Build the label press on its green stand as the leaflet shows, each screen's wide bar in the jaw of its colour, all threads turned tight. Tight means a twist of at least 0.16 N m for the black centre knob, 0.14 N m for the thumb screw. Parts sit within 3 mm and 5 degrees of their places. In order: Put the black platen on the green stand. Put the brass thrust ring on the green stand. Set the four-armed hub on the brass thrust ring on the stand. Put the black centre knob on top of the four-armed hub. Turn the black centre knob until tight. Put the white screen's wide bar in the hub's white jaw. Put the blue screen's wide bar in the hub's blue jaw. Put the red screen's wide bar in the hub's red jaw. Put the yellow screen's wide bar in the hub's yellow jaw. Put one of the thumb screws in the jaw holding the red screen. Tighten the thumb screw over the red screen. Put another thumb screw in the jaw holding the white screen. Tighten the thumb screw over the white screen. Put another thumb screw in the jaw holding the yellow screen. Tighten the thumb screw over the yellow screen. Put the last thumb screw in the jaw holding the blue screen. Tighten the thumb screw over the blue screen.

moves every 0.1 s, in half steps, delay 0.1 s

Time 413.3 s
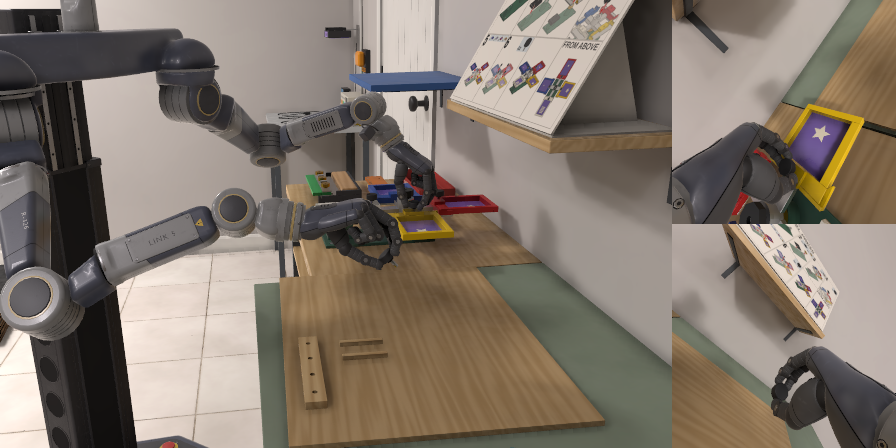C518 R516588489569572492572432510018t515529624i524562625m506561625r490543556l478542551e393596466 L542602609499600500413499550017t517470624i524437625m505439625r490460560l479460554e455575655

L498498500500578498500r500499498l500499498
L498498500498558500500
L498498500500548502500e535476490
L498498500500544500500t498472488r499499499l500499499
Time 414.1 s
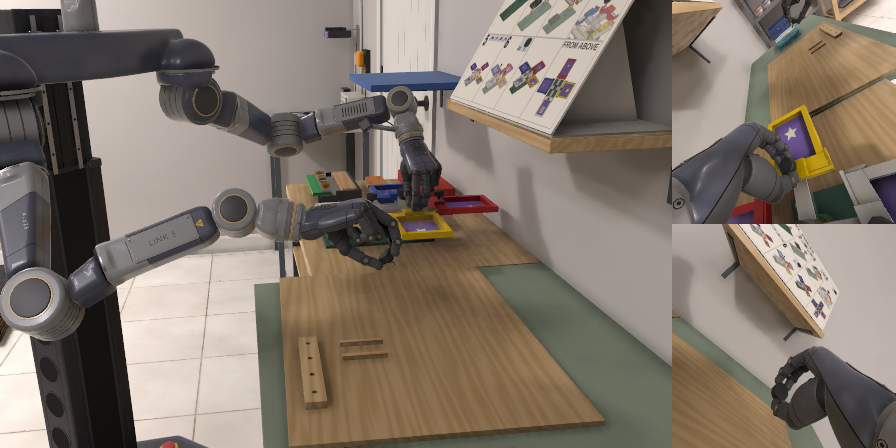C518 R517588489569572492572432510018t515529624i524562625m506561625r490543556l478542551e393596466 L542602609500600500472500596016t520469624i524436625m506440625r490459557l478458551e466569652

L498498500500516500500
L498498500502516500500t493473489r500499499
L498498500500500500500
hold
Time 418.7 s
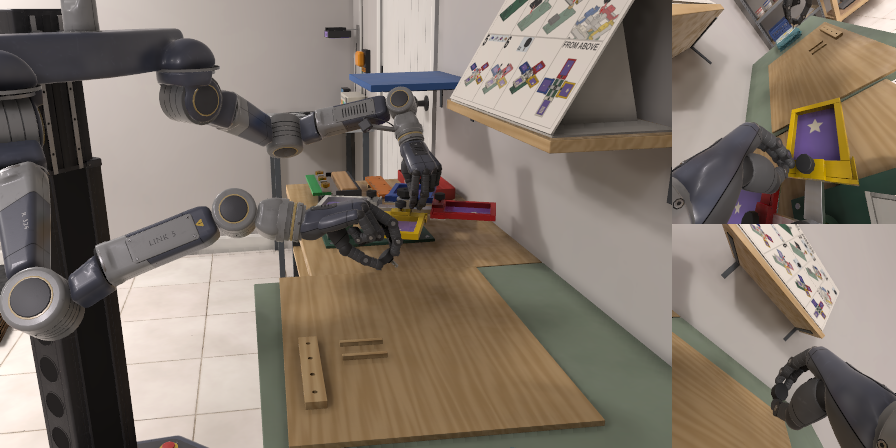C518 R517588489569572492572432510018t515529624i524562625m507561625r490543556l478542551e393596466 L542602609500600499469501595000t513454621i523447624m506444626r490459558l478460552e465570652

Lt502525504i502482502m500484500r500501507
Lt500515501i500489500m499489500l500500504
Lr500500502
Lr500500502l500500502
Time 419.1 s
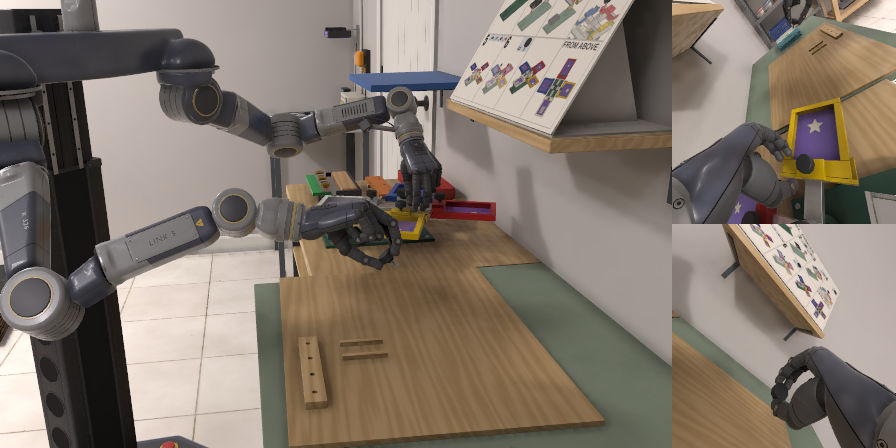C518 R517588489569572492572432510018t515529624i524562625m507561625r490543556l478542551e393596466 L542602609500600499469501595033t515477624i524429625m506429625r490460565l479461558e465570652

hold
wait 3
L496496500
L496488500
L498480500502498500500
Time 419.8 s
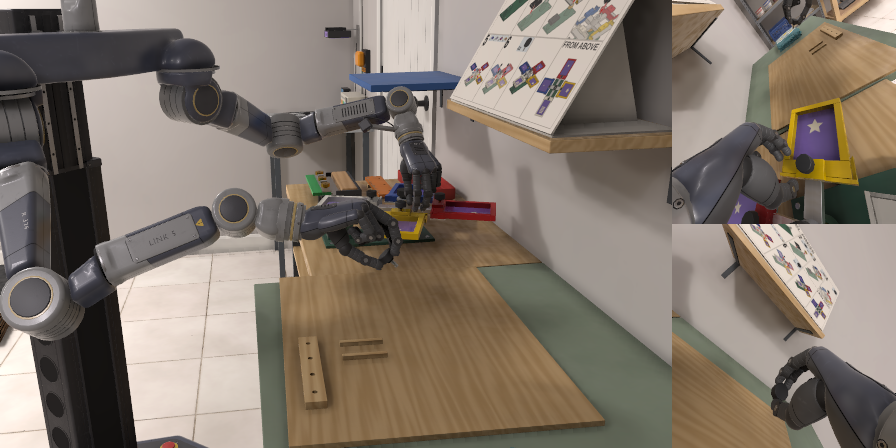C518 R517588489569572492572432510018t515529624i524562625m507561625r490543556l478542551e393596466 L542601609500600499469501595034t515478624i524429625m506428625r490460566l479461560e465570652

L498474498502496500500
L496470498500494500500
L496470500500486500500
L494474501500478500500
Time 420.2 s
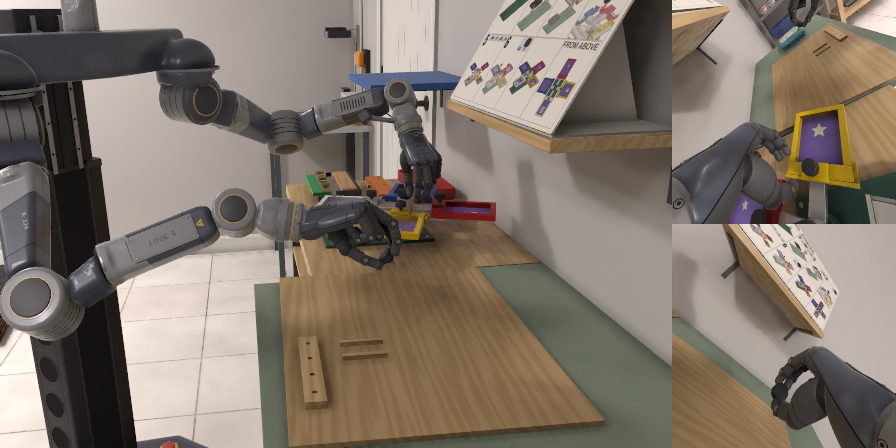C518 R517588489569572492572432510018t515529624i524562625m507561625r490543556l478542551e393596466 L542596609500600500463500593034t515478624i524429625m506428625r490460566l479461560e465568653

L494482501500470500500
L494486501500466500500e480502515
L492488499500464500500
L492488499500462500500
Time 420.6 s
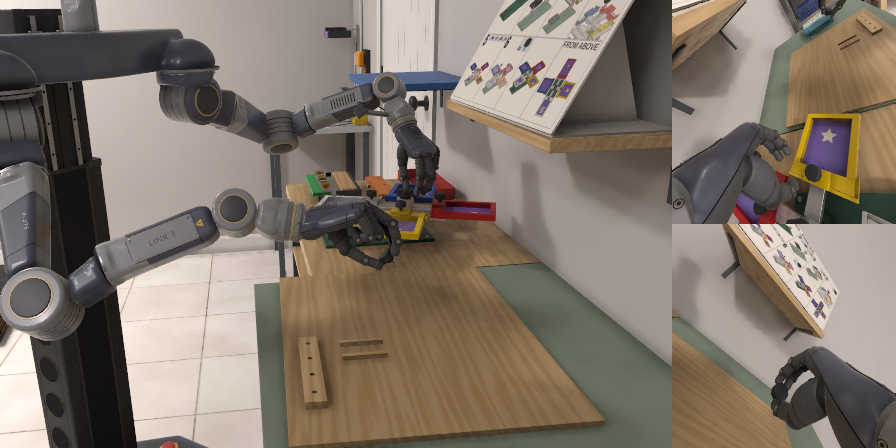C518 R517588489569572492572432510018t515529624i524562625m507561625r490543556l478542551e393596466 L541593609500600500442500581034t515478624i524429625m506428625r490460566l479461560e460568656

L494488499500464500500
L494488501500464500500
L492488501500464500500
L492488499500464500500e489494509
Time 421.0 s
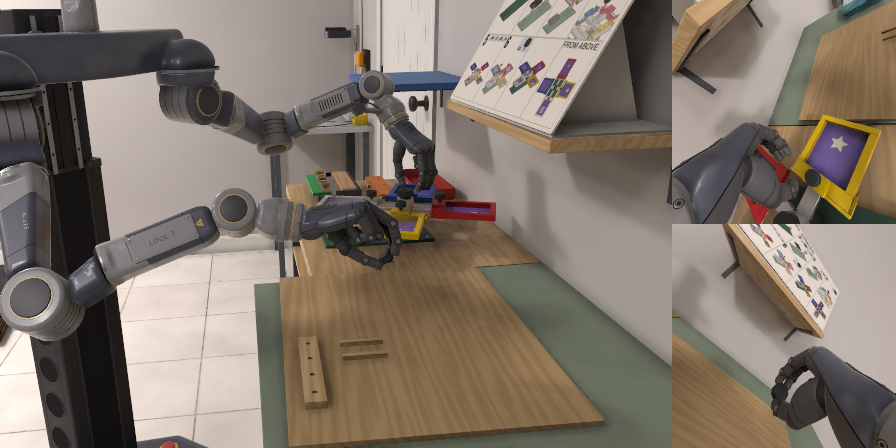C518 R517588489569572492572432510018t515529624i524562625m507561625r490543556l478542551e393596466 L540590609500600500422500562034t515478624i524429625m506428625r490460566l479461560e457570658

L492486499500464500500
L492488501500462500500
L492490501500462500500
L490494501500464502500
